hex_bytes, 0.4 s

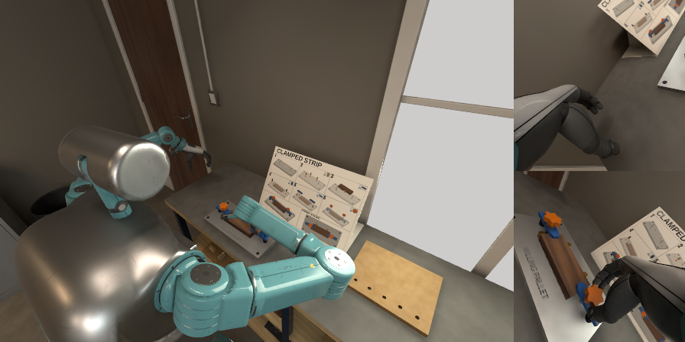R -49 683 615, 0 100 0, 30 0 96, 37, tips 8 20 124, 25 71 125, 8 74 125. L -331 610 960, 0 100 0, -88 -1 -47, 69, tips 15 -5 125, 24 -88 126, 7 -88 126. Base. Camera 760, -4 56 82, 100 7 0

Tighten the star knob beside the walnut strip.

80080080080080080075483C7EB80E7F38368027FA822802800800800800800800496800800800800800800800800800800800800
